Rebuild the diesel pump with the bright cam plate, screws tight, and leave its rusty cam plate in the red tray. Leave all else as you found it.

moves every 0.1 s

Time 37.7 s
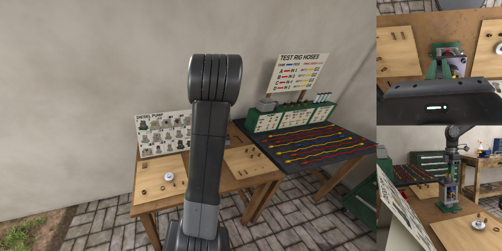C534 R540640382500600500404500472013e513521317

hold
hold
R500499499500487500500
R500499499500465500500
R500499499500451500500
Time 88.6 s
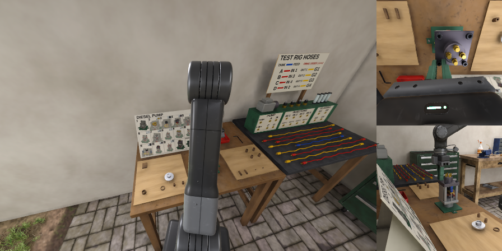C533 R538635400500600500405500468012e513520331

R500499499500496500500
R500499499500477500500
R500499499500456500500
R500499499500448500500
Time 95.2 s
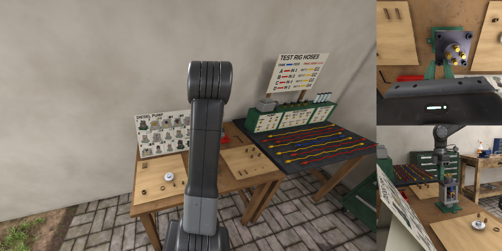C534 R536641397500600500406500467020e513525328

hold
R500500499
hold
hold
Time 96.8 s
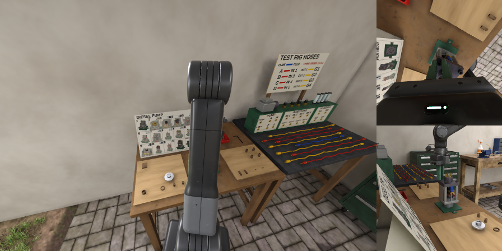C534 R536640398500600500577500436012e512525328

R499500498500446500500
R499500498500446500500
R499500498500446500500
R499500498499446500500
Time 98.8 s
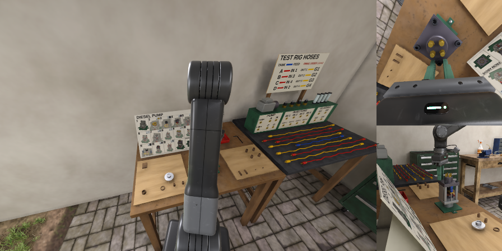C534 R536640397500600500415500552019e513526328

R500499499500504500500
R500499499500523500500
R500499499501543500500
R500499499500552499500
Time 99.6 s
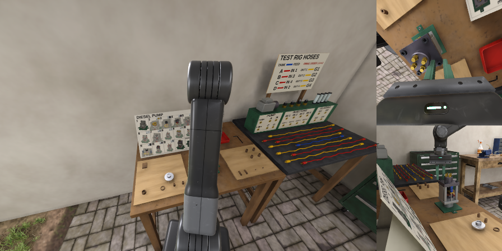C534 R536640398500600500526500597019e513526328

R500499499500554500500
R500500499500554500500
R500500499500553500500
R500499499500553500500
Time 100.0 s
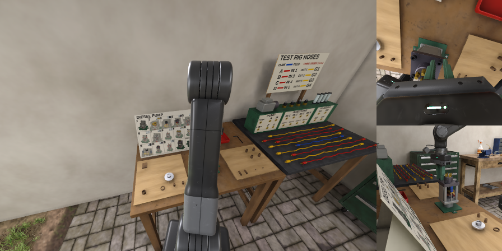C534 R536640398500600500588500547019e513526328

R500499499500554500500
R499499499500554500500
R499500499500554500500
R500500499500554500500
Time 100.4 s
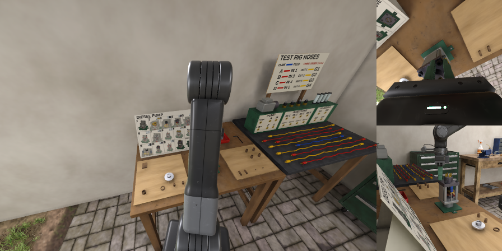C533 R537635400500600500594500465019e513520331

R500499499500554500500
R500499499500554500500
R500499499500553500500
R500499499500553500500
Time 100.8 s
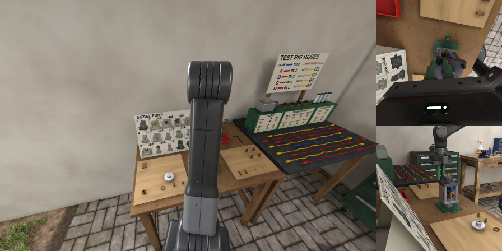C533 R537635400500600500538500407019e513520331

R500499499501554500500
R500500499501554500500
R500500498500554500500
R499499499500554500500
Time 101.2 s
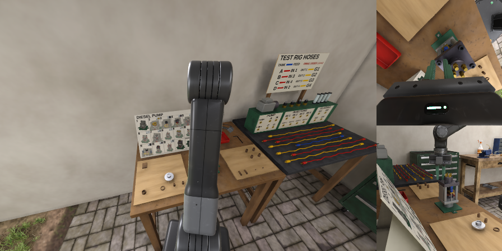C534 R536640397500600500457500410019e513525328

R499499499500554500500
R500499499500553500500
R500500499500550500500
R500500499500531500500
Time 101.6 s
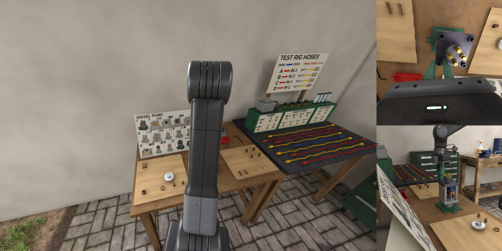C534 R536640397500600500407500464019e513526328

R500499499500510500500
hold
hold
R500499499501500500481
hold
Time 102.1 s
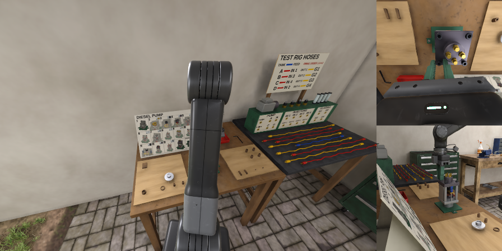C534 R536640398500600500406500467019e513525328

hold
hold
hold
hold
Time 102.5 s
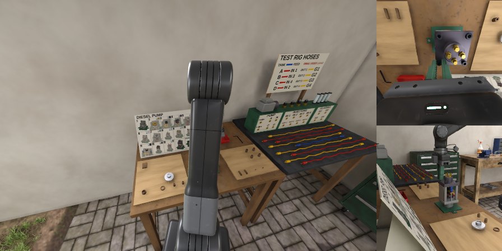C534 R536640397500600500406500467012e513525327

R499500499500496500500
R499500499500477500500
R500500499500456500500
R500500499500448500500
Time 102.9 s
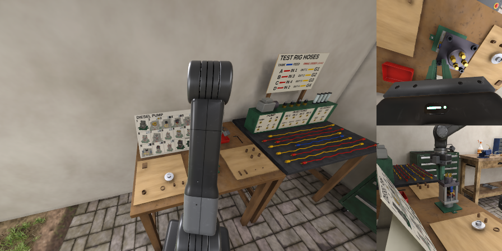C534 R536640398500600500430500429012e513525328

R499500499500447500500
R499500499500446500500
R499500499500446500500
R499500499500446500500
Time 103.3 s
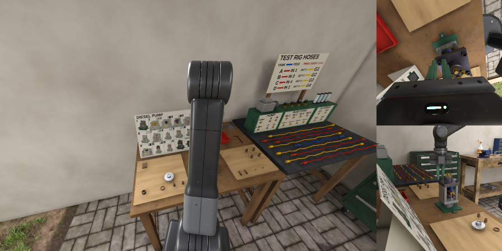C534 R536640398500600500505500400012e513525328

R499500499500446500500
R499500499500446500500
R499500498500446500500
R499500498500446500500
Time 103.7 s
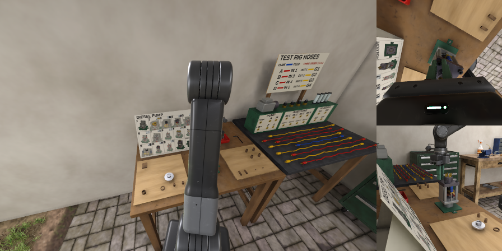C534 R536640398500600500577500436012e512525328

R499500498500447500500
R499500498500447500500
R499500498500446500500
R500500498500446500500
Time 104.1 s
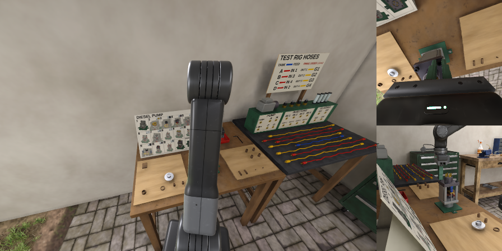C534 R536640398500600500599500514012e512525327

R500500498500446500500
R500500498500446500500
R500500498500446500500
R500500498500447500500
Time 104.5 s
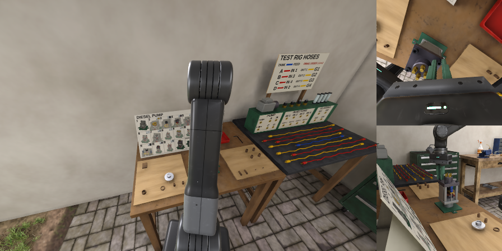C534 R536640398500600500556500583012e513525327

R500500498500447499500
R500500498500446499500
R500500499500446500500
R500500499499446500500
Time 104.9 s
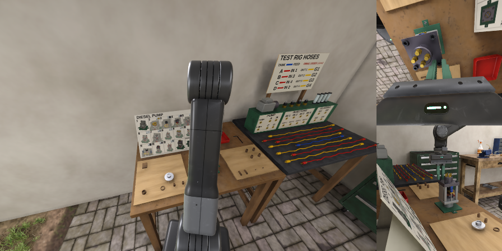C533 R537634400500600500488500599012e513520330

R500500499500446500500
R500500499500446500500
R500500499500450500515
R500500499500469500507
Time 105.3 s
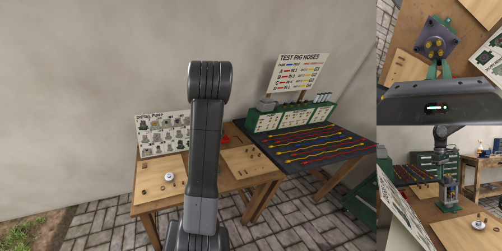C533 R537634400500600500417500556012e513520331

hold
hold
hold
hold
R500499499501504500500
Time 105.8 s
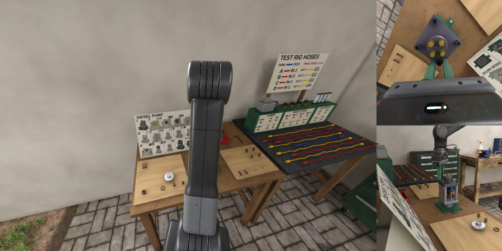C534 R536640398500600500415500552019e513526328

R500499499501523500500
R500499499500543500500
R499499499500552500500
R499499499500554500500
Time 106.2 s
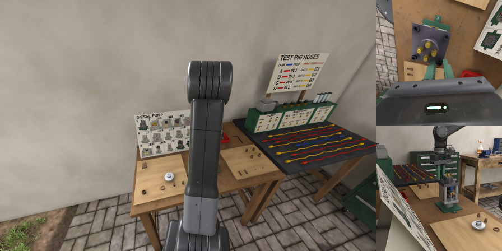C534 R536640398500600500455500589019e513525327

R500499499500554500500
R500500499500554500500
R500500499500554500500
R500499499500553500500
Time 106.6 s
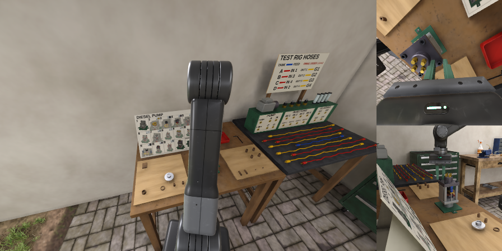C534 R536640398500600500536500593019e513525327

R500499499500553500500
R500499499500554500500
R500500499500554500500
R500500499500554500500
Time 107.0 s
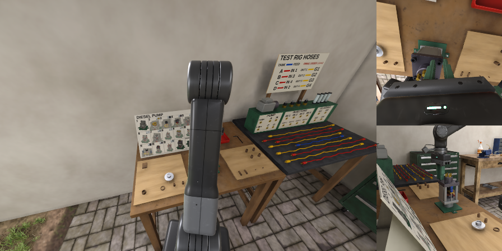C534 R536640398500600500593500537019e513525328

R499499499500554500500
R499499499500554500500
R500499499500554500500
R500500499500553500500
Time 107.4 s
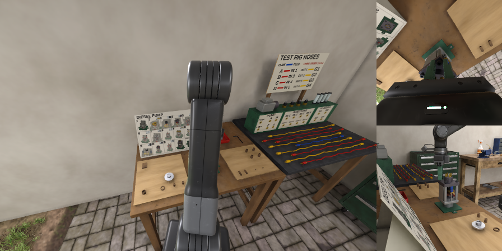C533 R537634400500600500594500465019e513520331

R500500499500553500500
R500499499501554500500
R500499499501554500500
R500499498500554500500
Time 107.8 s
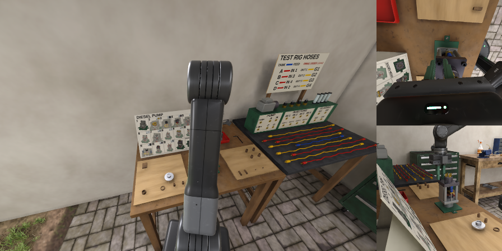C534 R536640398500600500538500408019e513525327

R500499499500554500500
R500499499500554500500
R499500499500554500500
R499500499500553500500
